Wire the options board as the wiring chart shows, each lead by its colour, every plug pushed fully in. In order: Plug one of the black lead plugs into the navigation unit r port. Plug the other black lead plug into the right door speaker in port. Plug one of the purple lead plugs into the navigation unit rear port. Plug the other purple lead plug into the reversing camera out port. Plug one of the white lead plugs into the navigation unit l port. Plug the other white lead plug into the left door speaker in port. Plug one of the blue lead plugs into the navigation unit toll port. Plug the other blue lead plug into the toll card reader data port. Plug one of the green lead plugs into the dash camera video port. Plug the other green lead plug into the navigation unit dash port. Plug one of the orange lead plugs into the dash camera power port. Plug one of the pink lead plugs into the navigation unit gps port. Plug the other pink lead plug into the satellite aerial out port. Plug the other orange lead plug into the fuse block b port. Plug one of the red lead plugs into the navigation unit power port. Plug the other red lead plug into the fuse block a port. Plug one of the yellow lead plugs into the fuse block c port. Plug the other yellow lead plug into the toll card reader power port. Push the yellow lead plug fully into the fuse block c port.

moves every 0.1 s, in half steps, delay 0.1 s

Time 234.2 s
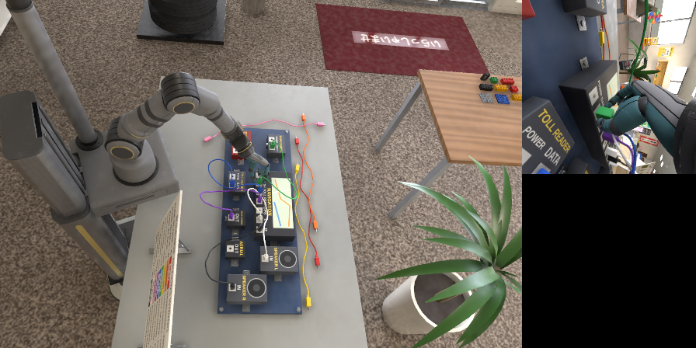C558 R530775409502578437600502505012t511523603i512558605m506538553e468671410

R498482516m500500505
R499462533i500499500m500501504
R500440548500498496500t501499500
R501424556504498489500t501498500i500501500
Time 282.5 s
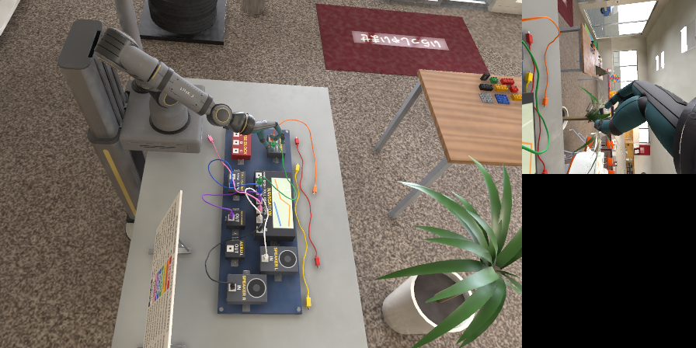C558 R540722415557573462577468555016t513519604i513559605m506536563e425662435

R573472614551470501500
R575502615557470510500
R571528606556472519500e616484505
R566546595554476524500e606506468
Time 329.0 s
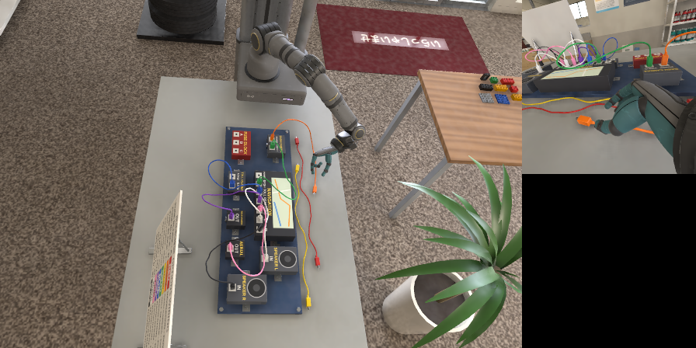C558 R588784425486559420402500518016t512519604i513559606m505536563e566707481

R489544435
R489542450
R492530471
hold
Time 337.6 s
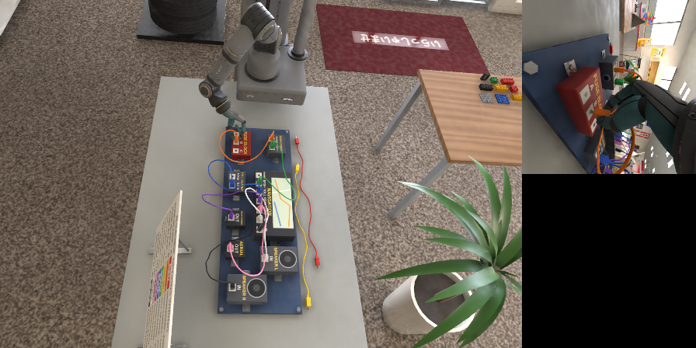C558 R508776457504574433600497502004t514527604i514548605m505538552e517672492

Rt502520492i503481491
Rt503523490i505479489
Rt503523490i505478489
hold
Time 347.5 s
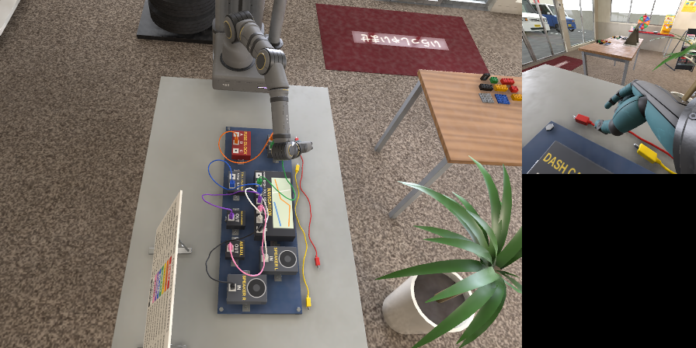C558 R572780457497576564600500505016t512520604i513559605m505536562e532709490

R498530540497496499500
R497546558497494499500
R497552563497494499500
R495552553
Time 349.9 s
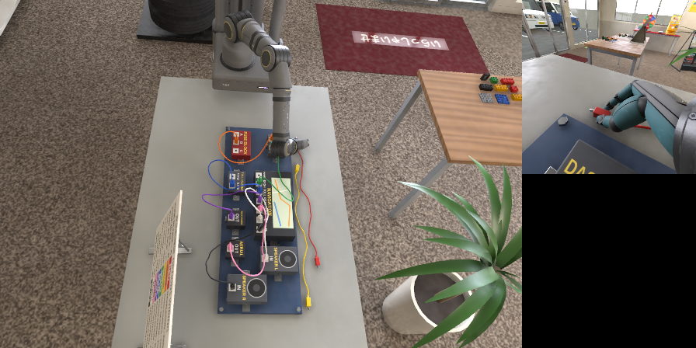C558 R571792468495578563600500508002t514527604i514548605m505536558e536707493

hold
Rm500500498
hold
R498494501t501512497m500501498
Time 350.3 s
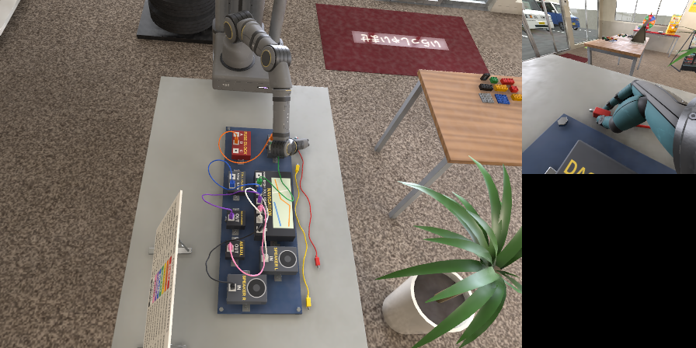C558 R571792468495578563600500508003t514527604i514548605m505536555e536707493

R498472501
R500446504
R508424527502496499500
R518416555504494500500
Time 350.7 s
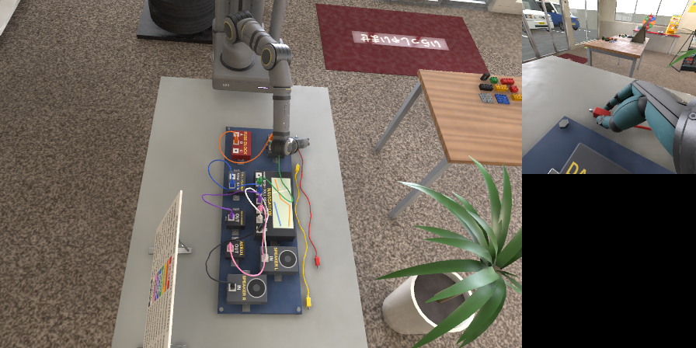C558 R571789468495578563600500508004t513527604i514548605m505537553e536705494

R528424588508494499500t501514495i502487495
R538440615509494496500t502516494i503484494
R541460633509498496500t502519493i503482492
R543480641508500494500t503521492i503479490
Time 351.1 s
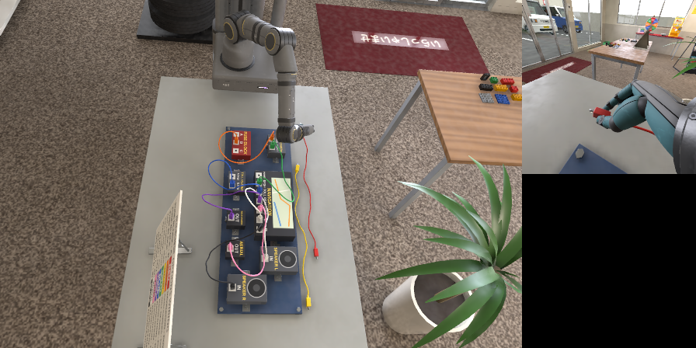C558 R575778479494576565599499510003t513527604i515548606m505537553e539692500

R544500644507506497500t504522491i502476488
R544516644504508498500t505525489i503475487
R543534643499512503500t504522491i505478490
R539546638495512504500t502519493i503482492m500501499
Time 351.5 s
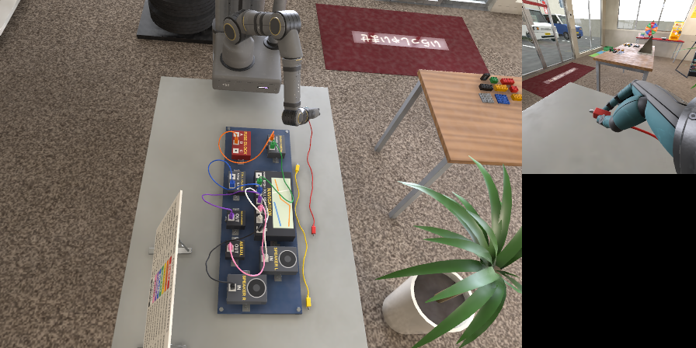C558 R582776500497574567600496508000t514529604i514546605m505537553e541683509

R530554622492510506500t501516494i503485493
R523556606492508506500t501518493i503482492
R513550584493504505500t501520491i502479489
R505542566t503523490i503477488
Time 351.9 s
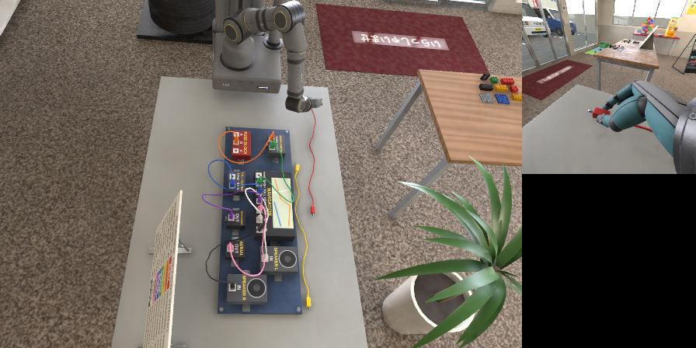C558 R588784519499576565600498503001t514529604i516547605m505538552e544680515

R501534552t503521491i502478489
R497530543t503514495i502486494
R498520529t502511497i502490496
Ri501489496
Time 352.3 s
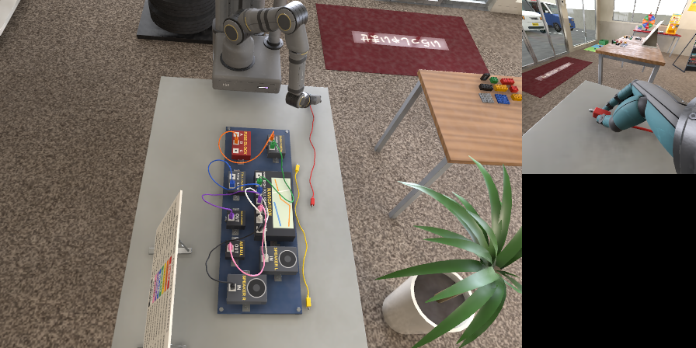C558 R589790528499577564600500502002t514528604i514547605m505538552e547682516

hold
R499500503t501512496
hold
hold
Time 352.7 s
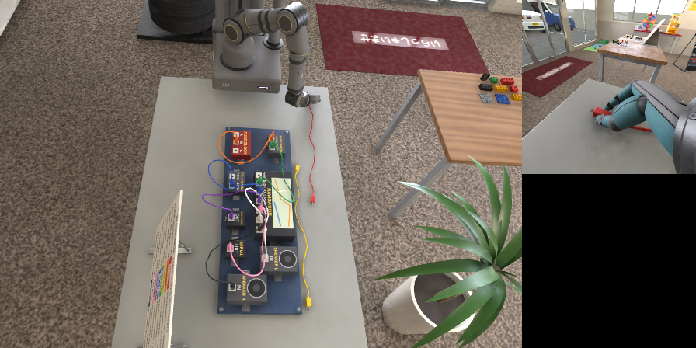C558 R589791530499577564600500502004t515527605i513548606m505538552e548683516

Rt500509497i501491497
Rt500503499i500497499
R497498499t500499500i500501500
Rt500499500i500501500
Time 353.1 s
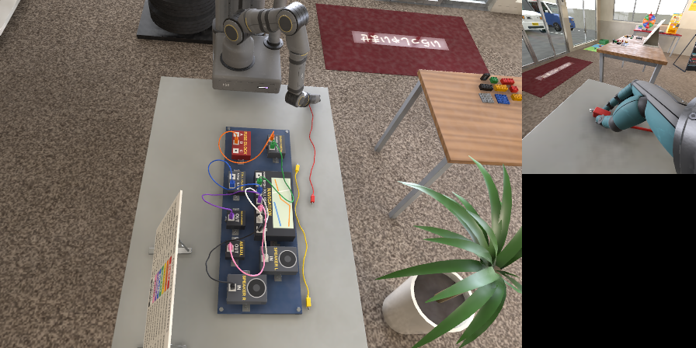C558 R589792530499577564600500502005t515527604i513549606m505538552e548683516

Rt500498500i500502500
Rt500498500i499502500
Rt500495500i499507500m500500501
Rt499491500i499511500m500498503
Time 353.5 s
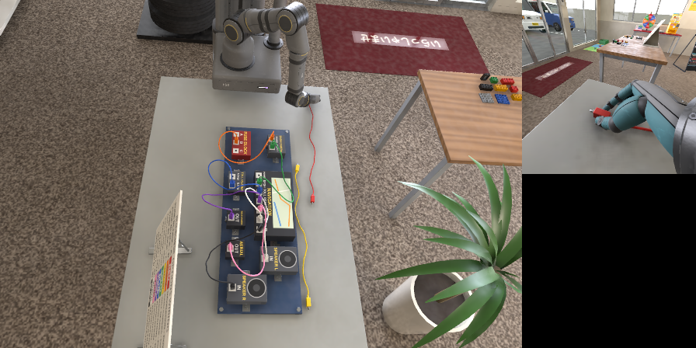C558 R589791530499577564600500502008t514524605i513551606m505538552e548683516

Rt499493500m500498506
Rt499496500i500505500m500499507
hold
Rm500500504
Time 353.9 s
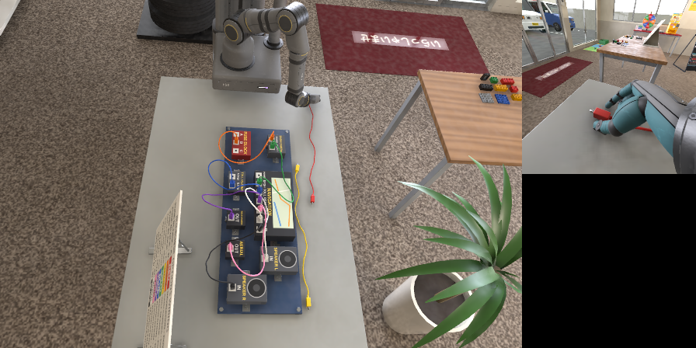C558 R589791530499577564600500502019t514517605i512561606m505536557e548683516

Rm500500502
Rm500500502
R499496498
R498480495
R499464487
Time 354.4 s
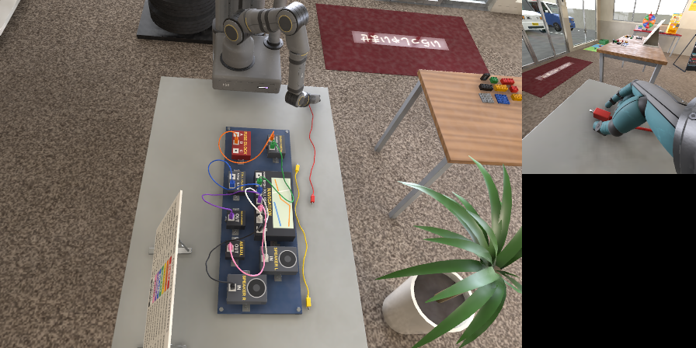C558 R589791530499577564600500502020t513516605i512562606m506536562e548683516

R498456470
R499458452
R499468444
R499478444
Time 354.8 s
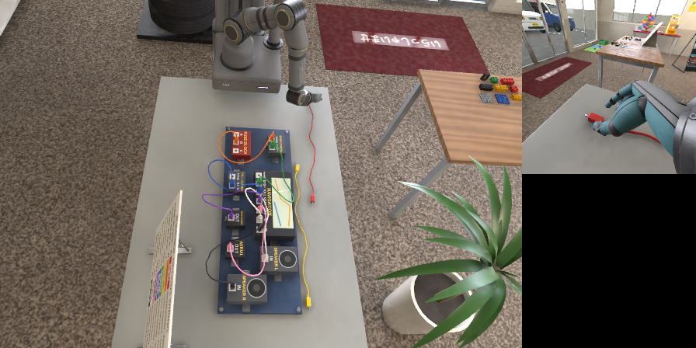C558 R589786526499577564600500502020t513516605i512562606m506536562e545680517

R500486461
R498492477
hold
hold
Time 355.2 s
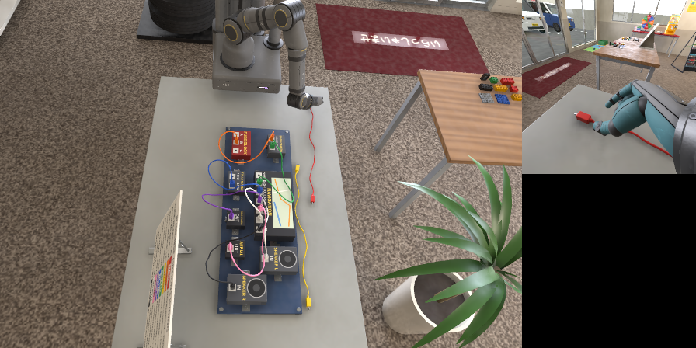C558 R589784520499577564600500502020t513516605i512562606m506536562e544679516

hold
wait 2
R499506512511502500500t500502500i501496499
R498516525522502501500t500507499i501491498m500500499
R495526539533504501500t499502500i500497500m499500500
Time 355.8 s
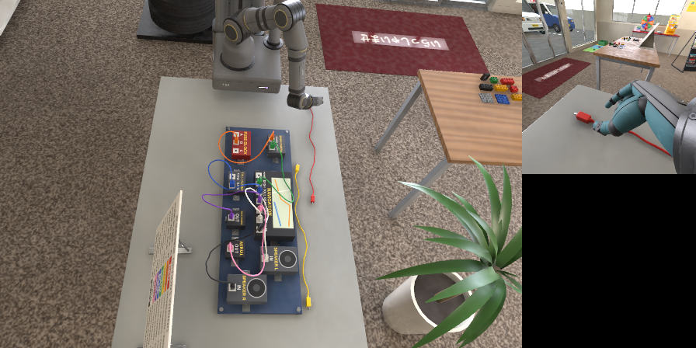C558 R589784521499576565600500502018t513517605i513560605m506536562e544679516

R494536546538504501500t500505499i500495499m500500499
R493542544530504500500t500499500i500503500m500500501
R495544537522504499500t500499500i500503500
R495534524
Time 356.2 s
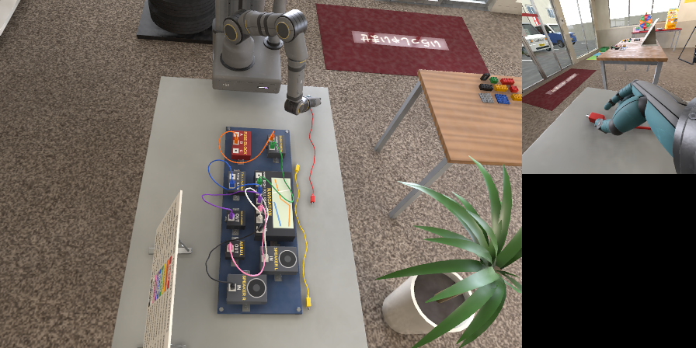C558 R589789528500564577600500500013t513521604i513557605m505536562e547687511

hold
hold
Rt500502500i500498500
Rt500504500i500496500
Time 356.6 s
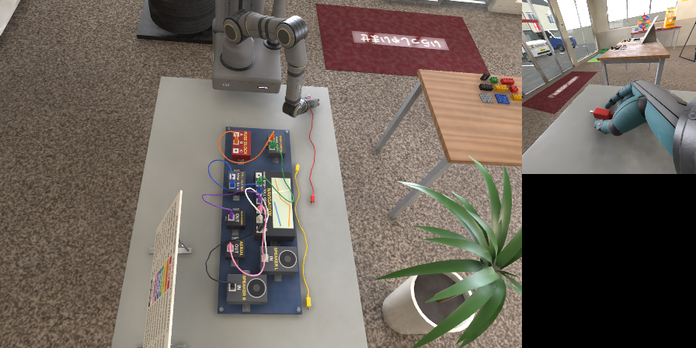C558 R589792530501561579600500499015t513520604i513559605m505536563e548691509

Rt500504500
Rt500504500i500496500
Rt500504500i500496500
Rt499503500i500496500
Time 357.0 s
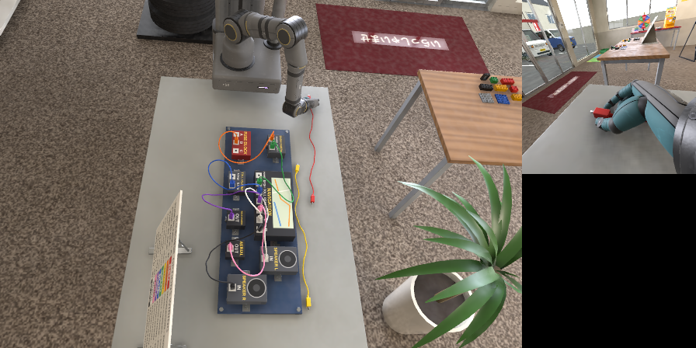C558 R589792530501561579600500499009t513524604i513555605m505536563e548691509

Rt499503500i500496500
Rt499504500i500496500
Ri500496500
Rt500504499i501496499
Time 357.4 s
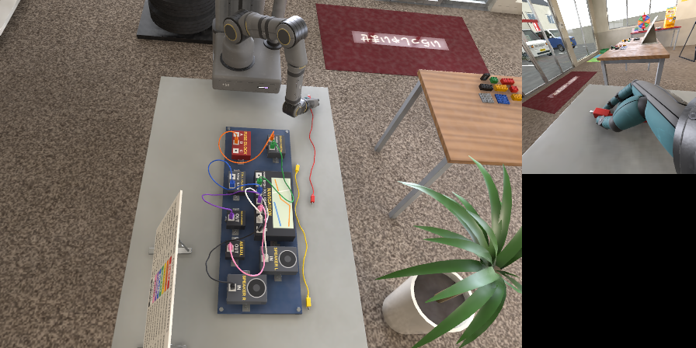C558 R589792530501561579600500499005t513527605i513551606m505536563e548691509

Rt501514495i503486494m500500498
Rt502522491i504478490m500500497
Rt501515495i502486495
Rt501510496i501490496m500500497
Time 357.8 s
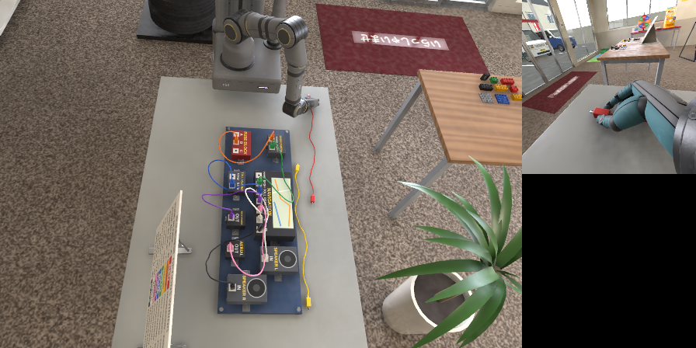C558 R589792530501561579600500499002t513528604i514549605m505536560e548691509

Rm500500497
hold
Rm500500497
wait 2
R500472500t501511497m500500498
